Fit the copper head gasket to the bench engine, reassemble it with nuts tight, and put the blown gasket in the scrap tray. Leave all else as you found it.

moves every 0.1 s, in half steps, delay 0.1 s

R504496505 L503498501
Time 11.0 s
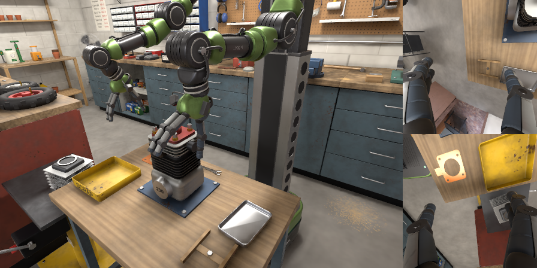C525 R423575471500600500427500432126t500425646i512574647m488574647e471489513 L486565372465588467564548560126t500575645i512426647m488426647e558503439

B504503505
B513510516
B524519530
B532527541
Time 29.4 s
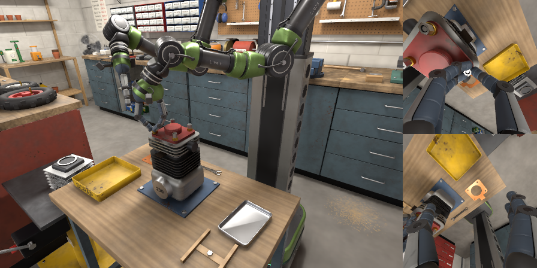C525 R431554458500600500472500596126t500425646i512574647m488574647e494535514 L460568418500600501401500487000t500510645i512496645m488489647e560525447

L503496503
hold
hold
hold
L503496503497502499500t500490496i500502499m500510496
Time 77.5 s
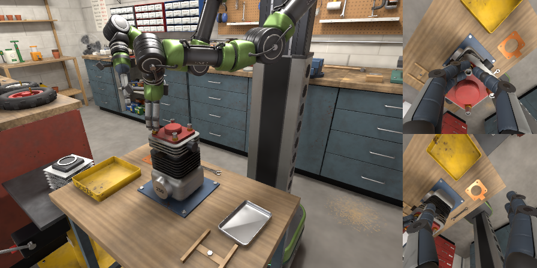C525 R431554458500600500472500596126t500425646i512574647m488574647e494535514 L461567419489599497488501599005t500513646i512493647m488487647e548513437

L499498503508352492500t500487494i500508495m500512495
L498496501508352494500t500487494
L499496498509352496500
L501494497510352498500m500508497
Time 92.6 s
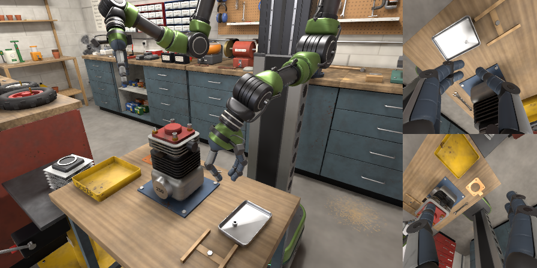C525 R431535458500600500472500596126t500425646i512574647m488574647e494517514 L514589383501600496402500480021t500519646i512482647m488481646e593520447

L453410585492596501500
L453410585493596503500
L452412583493598505500
L455418584493598505500
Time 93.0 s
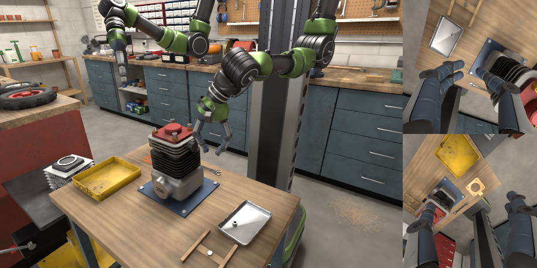C525 R431535458500600500472500596126t500425646i512574647m488574647e494517514 L505575396497599490406500533021t500519646i512482647m488481646e592520449

L454424582493598505500
L456438581496596506500
L455452579496596506500
L458480576499592507500
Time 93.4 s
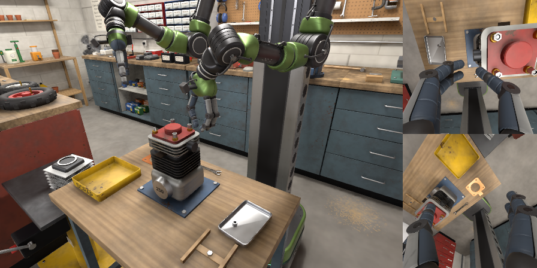C525 R431535458500600500472500596126t500425646i512574647m488574647e494517514 L497562409489599490437501578021t500519646i512482647m488481646e587519448

L461506568499584507500
L473530550500560504500
L485540532502536504500
L496540512
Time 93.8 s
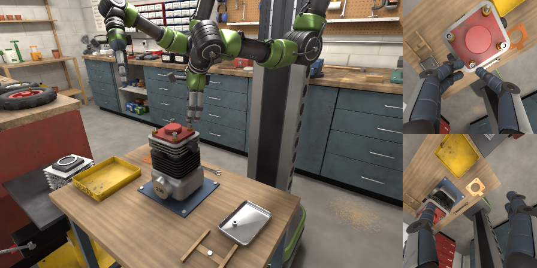C525 R431535458500600500472500596126t500425646i512574647m488574647e494517514 L490562421481598495480501598021t500519646i512482647m488481646e580516447

L502534504
L504522500
hold
hold
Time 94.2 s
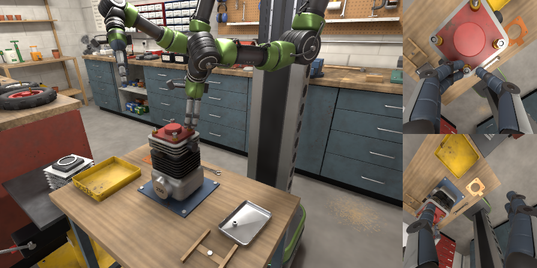C525 R431535458500600500472500596126t500425646i512574647m488574647e494517514 L489568422480598498487500599021t500519646i512482647m488481646e579516447

hold
hold
L506498498500546504500t500495500i500505500m500504500
L507500497499584509500
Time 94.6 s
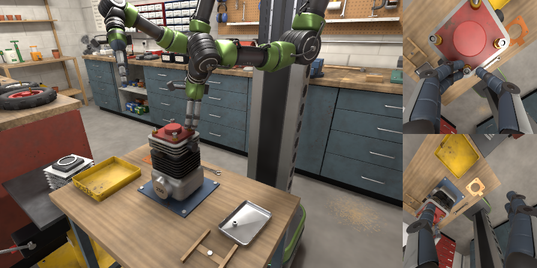C525 R431535458500600500472500596126t500425646i512574647m488574647e494517514 L489568422480598498487500599020t500519646i512482647m488482646e579516447

L507498497499582509500t500495500i500505500m500504500
L504498498502550506500t500495500i500505500m500505500
L504498498501516502500t500495500i500505500
L503498501500494500500t500495500i500505500m500499500
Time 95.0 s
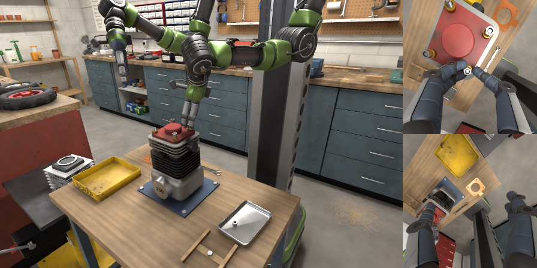C525 R431535458500600500472500596126t500425646i512574647m488574647e494517514 L490568422477597506526500597008t500513646i512488647m488486647e574513444

L502498504498458496500t500495500i500505500
L499498507498420490500t500497499i500502499m500503499
L498498505501390487500t500494497i500505498m500508498
L495496504503376486500t500491495i500507496m500509497
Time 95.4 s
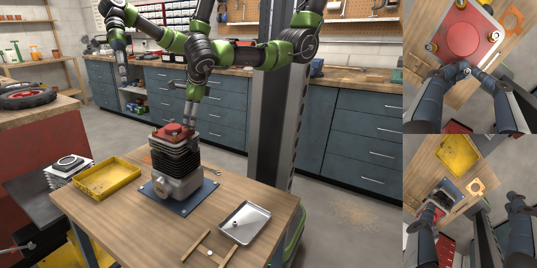C525 R431535458500600500472500596126t500425646i512574647m488574647e494517514 L489568422479598499501501600004t500510646i512491647m488486647e576515445

L496496502506372489500i500506497m500509497
L496496502509372490500t500490495m500510496
L497496499511372491500t500490495i500506497m500511496
L497496499512372493500t500489495i500507497m500511496
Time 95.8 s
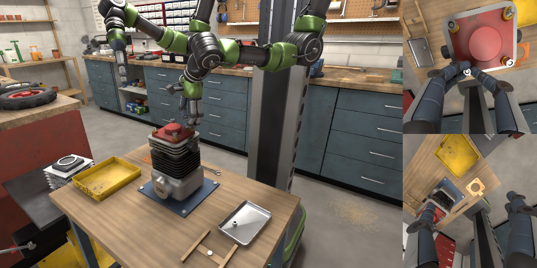C525 R431535458500600500472500596126t500425646i512574647m488574647e494517514 L488568422491599491435501576002t500508645i512493646m488487647e583518450

L501496497513372495500
L503496497514380496500
L504496498511412500500
hold
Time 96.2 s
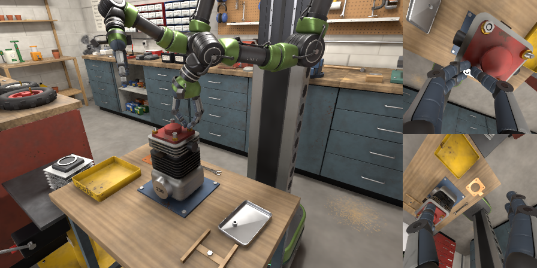C525 R431535458500600500472500596126t500425646i512574647m488574647e494517514 L488568421500600496401501517000t500508645i512493646m488489646e585519453

hold
hold
L503496503
hold
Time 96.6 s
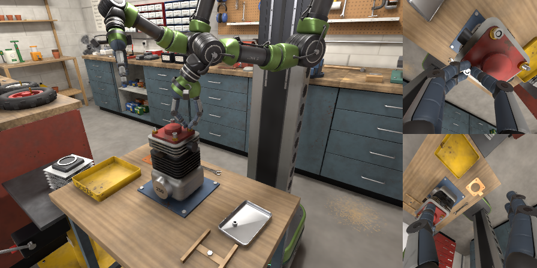C525 R431535458500600500472500596126t500425646i512574647m488574647e494517514 L488568421499600498400500503000t500508645i512493646m488489646e586519454

hold
L503498503497502499500t500494497i500504498m500504498
L503498503497508499500t500499500i500501500m500501500
L503498503497518499500t500501500i500499500m500499500
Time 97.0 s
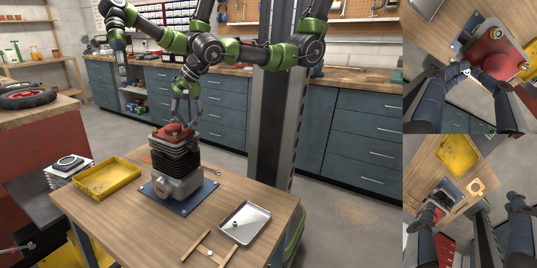C525 R431535458500600500472500596126t500425646i512574647m488574647e494517514 L488568421500600497400500503001t500509645i512492646m488489646e586519454

L504498505496534500500t500503500i500497500m500497500
L505498507494560500500t500504500i500496500m500496500
L505500507490588502500t500507500i500493500m500493500
L507500506489606505500t500506500i500492500m500495500
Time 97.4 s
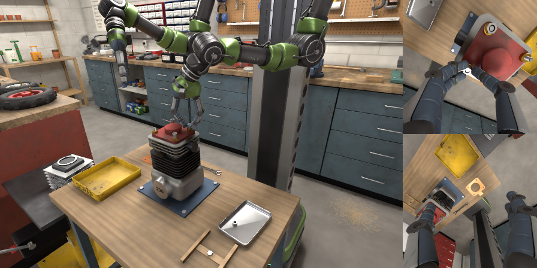C525 R431535458500600500472500596126t500425646i512574647m488574647e494517514 L488568421499600494403500524008t500512645i512488646m488486646e586519454

L507500506488614507500t500505500i500493500m500498500
L508498503491616510500i500497500
L508498503492618512500
L506498500495618513500i500501500
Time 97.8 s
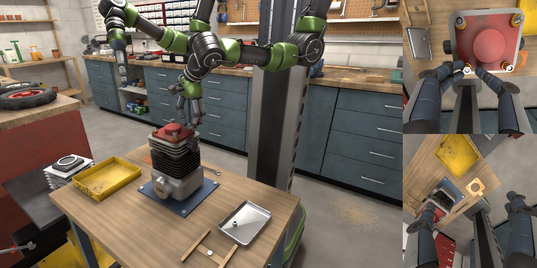C525 R431535458500600500472500596126t500425646i512574647m488574647e494517514 L489568422490599491436501577019t500518645i512482646m488482646e584518451

L509498501496610512500
L506496500499580509500
L504498500500544504500
L503498501
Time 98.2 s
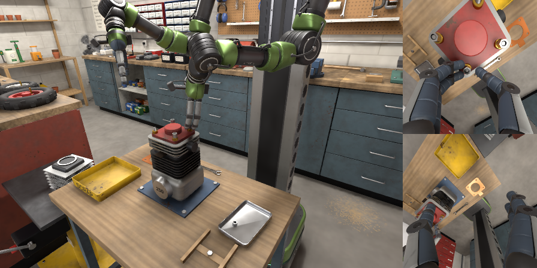C525 R431535458500600500472500596126t500425646i512574647m488574647e494517514 L489568422480598497487500599019t500519645i512482646m488482646e580516447

hold
hold
hold
L504500498500540504500t500496500i500504500m500505500
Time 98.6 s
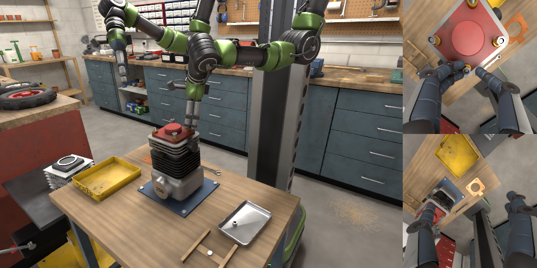C525 R431535458500600500472500596126t500425646i512574647m488574647e494517514 L489568422480598498491500600019t500519645i512482646m488482646e579516447

L507500495501574508500
L507500495502574510500t500496500i500504500m500505500
L506500498502546506500t500496500i500504500m500499500
L503498501501516502500t500496500i500504500
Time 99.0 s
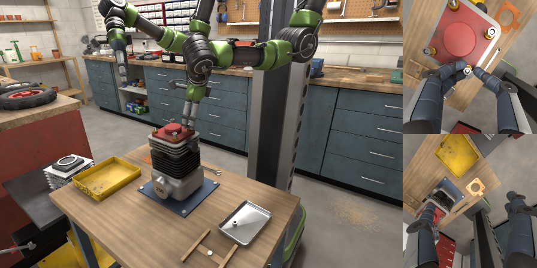C525 R431535458500600500472500596126t500425646i512574647m488574647e494517514 L490568422477597505523500597011t500514645i512486646m488487647e575514444

L503498503499492498500t500496500i500504500
L502498504498452494500t500496500i500499500
L500498504500410489500t500499500i500501500m500501500
L498498505501376487500t500496498i500504498m500504499
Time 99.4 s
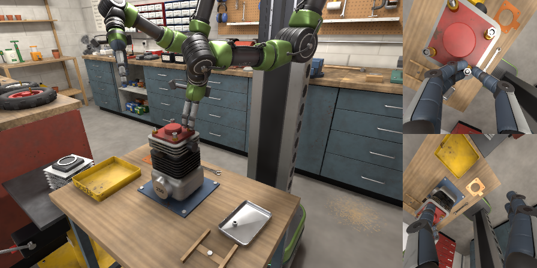C525 R431535458500600500472500596126t500425646i512574647m488574647e494517514 L490568422478597503514500599007t500511646i512488647m488484647e575514444

L495496504505362485500t500494497i500507498m500507498
L494496502507358486500t500492496i500508497m500507497
L496496500510358487500t500492496i500508497m500506498
L497496497513358490500t500491496m500507497
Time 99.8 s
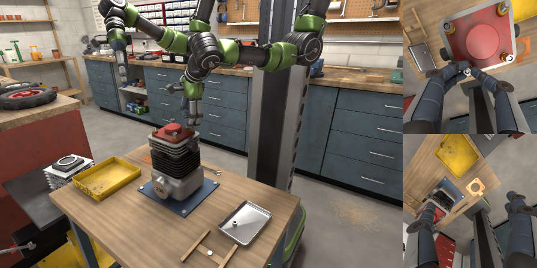C525 R431535458500600500472500596126t500425646i512574647m488574647e494517514 L489568422490599492442501582002t500509644i512491646m488488646e582517449

L498496496515358494500t500490495i500508497m500508497
L500496496516358498500
L503496497515364500500t500489495i500509496
L503496497510402502500
